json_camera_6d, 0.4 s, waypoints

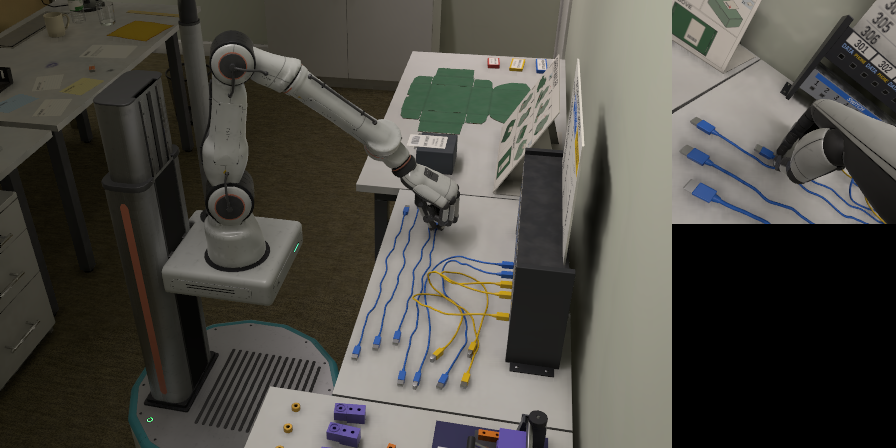R 265 1 2013, 7 80 59, 97 8 -22, 0, tips 22 55 175, 23 76 176, 9 62 104, -14 57 92, -31 56 83. Base. Camera 1144, -3 -83 -55
{"arm": {"position": [0.265, 0.001, 2.013], "rotation": [0.229, -0.590, 0.774, 0.971, 0.083, -0.224], "gripper": 0.000, "thumb": [0.022, 0.055, 0.175], "index": [0.023, 0.076, 0.176], "middle": [0.009, 0.062, 0.104], "ring": [-0.014, 0.057, 0.092], "little": [-0.031, 0.056, 0.083]}, "base": [0.000, 0.000, 0.000]}

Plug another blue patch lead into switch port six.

{"arm": {"position": [0.265, 0.006, 2.016], "rotation": [0.230, -0.590, 0.774, 0.971, 0.083, -0.225], "gripper": 0.000, "thumb": [0.022, 0.052, 0.177], "index": [0.023, 0.081, 0.178], "middle": [0.009, 0.062, 0.105], "ring": [-0.014, 0.057, 0.094], "little": [-0.030, 0.056, 0.085]}, "base": [0.000, 0.000, 0.000]}
